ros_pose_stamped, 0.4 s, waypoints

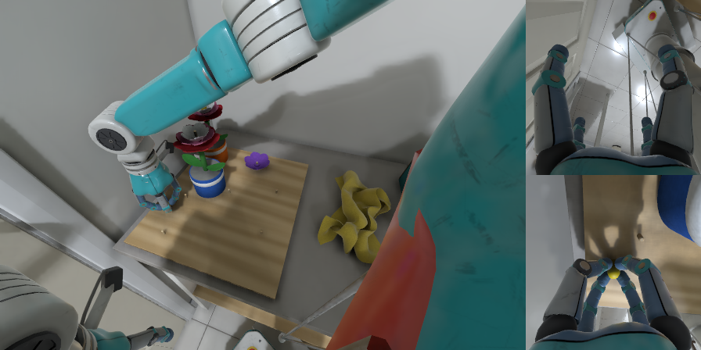R 498 -109 30, 0 1 -100, -97 23 0, 12, tips 0 -11 124, 12 0 123, 0 14 124, -14 0 124. L 248 83 73, -3 18 -98, 8 -98 -18, 126, tips 0 73 123, 73 0 123, 0 -73 123, -73 0 123. Base. Head -48 46. Camera 130 -59 428, 47 -51 -72, -74 -67 0
right_pose: {position: {x: 0.4982, y: -0.1091, z: 0.0295}, orientation: {x: -0.620, y: 0.785, z: 0.004, w: 0.005}}
right_gripper: {position: 0.0121}
right_thumb: {thumb_x: 0.0000, thumb_y: -0.0115, thumb_z: 0.1237}
right_index: {index_x: 0.0121, index_y: 0.0000, index_z: 0.1233}
right_middle: {middle_x: 0.0000, middle_y: 0.0140, middle_z: 0.1238}
right_ring: {ring_x: -0.0135, ring_y: 0.0000, ring_z: 0.1235}
left_pose: {position: {x: 0.2477, y: 0.0835, z: 0.0732}, orientation: {x: -0.995, y: -0.040, z: 0.013, w: 0.092}}
left_gripper: {position: 0.1261}
left_thumb: {thumb_x: 0.0000, thumb_y: 0.0727, thumb_z: 0.1231}
left_index: {index_x: 0.0728, index_y: 0.0000, index_z: 0.1231}
left_middle: {middle_x: 0.0000, middle_y: -0.0728, middle_z: 0.1231}
left_ring: {ring_x: -0.0728, ring_y: 0.0000, ring_z: 0.1231}
base: {forward: 0.0000, left: 0.0000, turn_left: 0.000}
head: {pan: -0.830, tilt: 0.807}

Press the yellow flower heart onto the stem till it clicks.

right_pose: {position: {x: 0.4988, y: -0.1090, z: 0.0350}, orientation: {x: -0.620, y: 0.784, z: 0.004, w: 0.005}}
right_gripper: {position: 0.0000}
right_thumb: {thumb_x: 0.0000, thumb_y: -0.0068, thumb_z: 0.1215}
right_index: {index_x: 0.0072, index_y: 0.0000, index_z: 0.1207}
right_middle: {middle_x: 0.0000, middle_y: 0.0064, middle_z: 0.1205}
right_ring: {ring_x: -0.0074, ring_y: 0.0000, ring_z: 0.1208}
left_pose: {position: {x: 0.2476, y: 0.0835, z: 0.0733}, orientation: {x: -0.995, y: -0.040, z: 0.013, w: 0.092}}
base: {forward: 0.0001, left: 0.0000, turn_left: 0.000}
